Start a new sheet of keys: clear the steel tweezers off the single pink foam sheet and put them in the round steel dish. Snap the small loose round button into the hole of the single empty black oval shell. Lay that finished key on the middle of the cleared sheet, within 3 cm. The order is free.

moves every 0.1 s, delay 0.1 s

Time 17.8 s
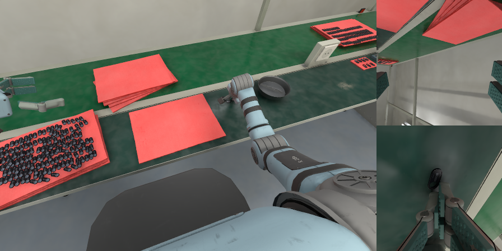C555 R557645388516583554454458578000e559607299 L406583336546550573415502553120e394591249

R500501484
R500501484
R500501483
R500501484
R500501487
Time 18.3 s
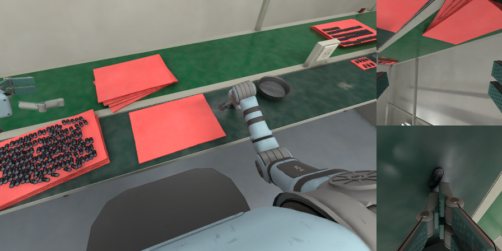C555 R556645380516583554454458578000e561611293 L406583336546550573415502553120e394591249

R500500491
R500497496
R501493500
R501494501
hold
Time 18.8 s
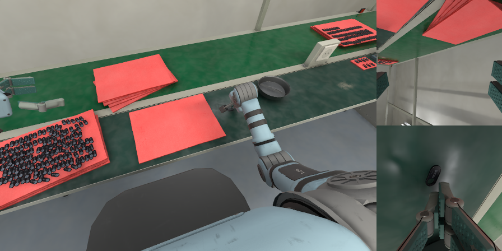C555 R556643378516583553454458579000e562612291 L406583336546550573415502552120e394591249

hold
hold
R503498495498501502521
R506496489495503504500
R511494481490507506500
R516493473485510508500
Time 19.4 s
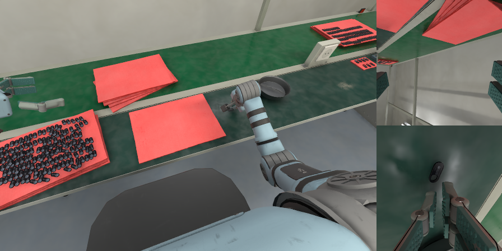C555 R558642375515585550457460581015e565611291 L406583336546550573415502552120e394591249

R522494464480513510500
R526495459477515512500
R525497460477514511500
R521498465480513508500
R515500474484510505500
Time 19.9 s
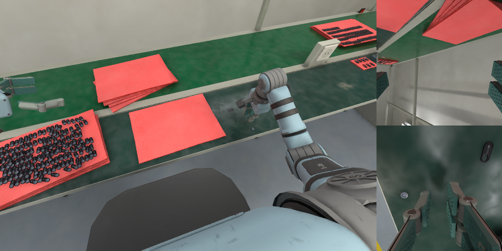C555 R570639355504599513485488598021e584602293 L406583336546550573415502553120e394591249

R510500483489506503500
R505500491494503502500
hold
hold
hold
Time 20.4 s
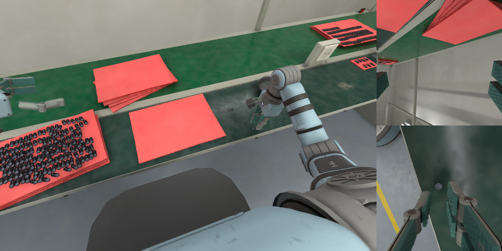C555 R573639349500600500494500600021e587600293 L406583336546550573415502552120e394591249

R500505499500508500500
R499511499500516500500
R499515499500518500500
R499514498500516500500
R500510499500510500500
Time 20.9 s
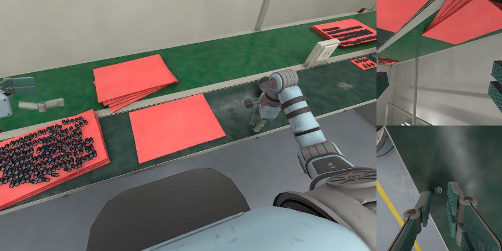C555 R573644348500600500515500599021e585602291 L406583336546550573415502552120e394591249

R500506499
hold
R500504500500500500500
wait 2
R500504500500500500490
R500504500500500500490
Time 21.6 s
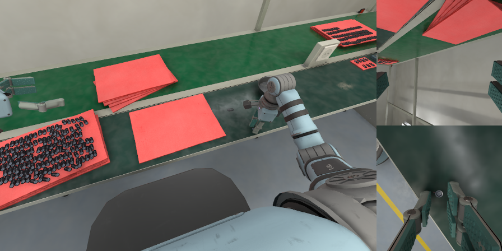C555 R573646349500600500521500598021e586602291 L406583336546550573415502552120e394591249

R500504500500500500490
R500503501500500500493
hold
hold
hold
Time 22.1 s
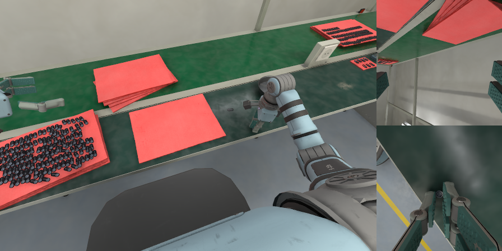C555 R573646348500600500521500598009e585602291 L406583336546550573415502552120e394591249

R501503501500499500497
R501503501500499500504
hold
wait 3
R498500505500499500500
R494496510500497500500
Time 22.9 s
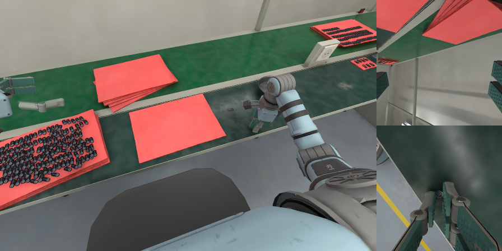C555 R573646348500600500521500598009e586602291 L406583336546550573415502552120e394591249

R489492519500495500500
R484489528500493500500
R478488537501490500500
R474489543501488499500
R475492541502489499500
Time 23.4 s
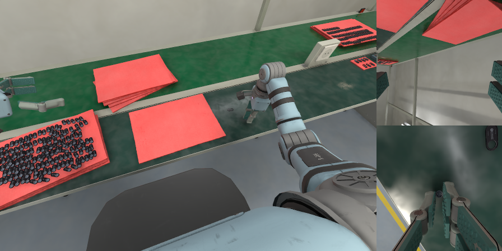C555 R566642360499600499510502599009e573599303 L406583336546550573415502552120e394591249

R478495536502490499500
R484497526502492500500
R489498518502495500500
R495498510
R499499503502499500500
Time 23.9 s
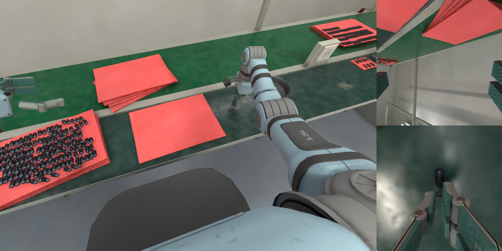C555 R556640376500600498494502600009e557585317 L406583336546550573415502552120e394591249

hold
hold
R499503499500499500500
R497507497
R497510496500498500500
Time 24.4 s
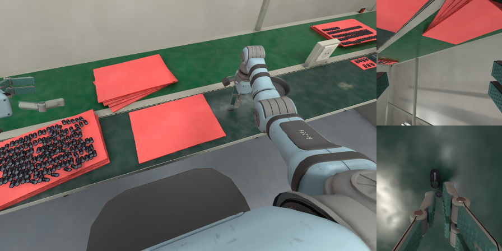C555 R555641377500600500493500600009e557587316 L406583336546550573415502552120e394591249

R498511496500498500500
R499508498
R499504499
hold
hold
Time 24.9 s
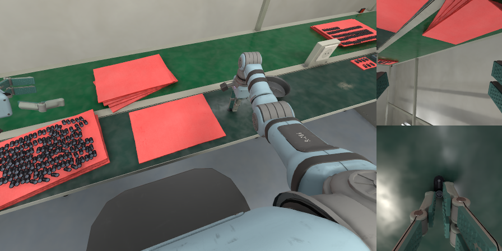C555 R555645376500600500491500600009e557588315 L406583336546550573415502552120e394591249

R500500500
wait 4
R501501500
R501502500
R500502500
hold
